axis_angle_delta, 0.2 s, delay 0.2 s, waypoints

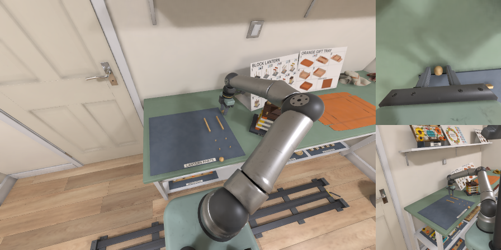R 564 -239 16, -1 -1 -100, -100 1 1, 39. Base. Camera 8 133 589, 64 -15 -75, -22 -98 0

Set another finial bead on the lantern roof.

position: 0.0 0.0 0.1; rotation: -0.23 -0.97 0.00 0.5; gripper: 0.0
base: 0.0 0.0 0.0
